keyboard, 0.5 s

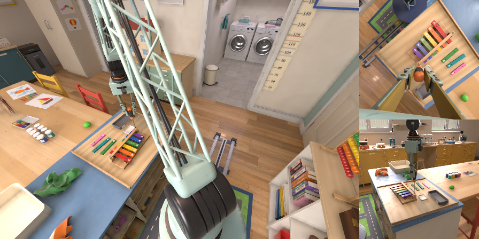R -338 639 747, -1 100 0, -96 -1 -27, 32. Camera 1648, 0 69 72, 100 0 0

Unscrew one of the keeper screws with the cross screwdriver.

> d2 w1 q45 x32
